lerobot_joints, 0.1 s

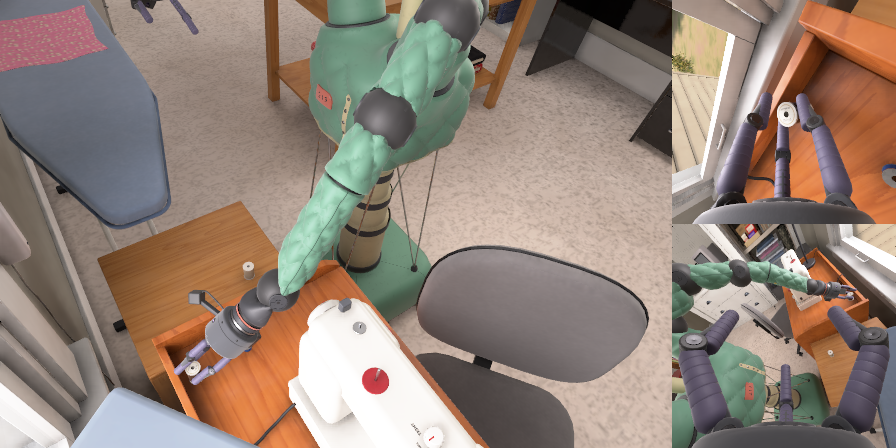R joints 14 20 19 97 55 75 45, 497 -82 1205, -1 96 -27, 100 1 0, 102. L joints 30 64 40 34 108 16 1, 740 359 760, 75 -10 -66, -44 -81 -38, 33. Torso joints 328. Camera 771 784 1629, -41 -51 -76, -82 56 7
{"right_j1.pos": 13.9, "right_j2.pos": 19.9, "right_j3.pos": 18.8, "right_j4.pos": 96.8, "right_j5.pos": 54.8, "right_j6.pos": 74.5, "right_j7.pos": 44.8, "right_grip.pos": 100, "left_j1.pos": 29.6, "left_j2.pos": 63.8, "left_j3.pos": 39.8, "left_j4.pos": 33.6, "left_j5.pos": 108.2, "left_j6.pos": 15.6, "left_j7.pos": 1.4, "left_grip.pos": 32, "t1.pos": 327.7}

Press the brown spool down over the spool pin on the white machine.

{"right_j1.pos": 14.0, "right_j2.pos": 19.8, "right_j3.pos": 18.8, "right_j4.pos": 96.8, "right_j5.pos": 54.8, "right_j6.pos": 74.5, "right_j7.pos": 44.8, "right_grip.pos": 100, "left_j1.pos": 29.8, "left_j2.pos": 53.7, "left_j3.pos": 48.4, "left_j4.pos": 36.2, "left_j5.pos": 111.0, "left_j6.pos": 16.2, "left_j7.pos": -1.7, "left_grip.pos": 21, "t1.pos": 327.8}
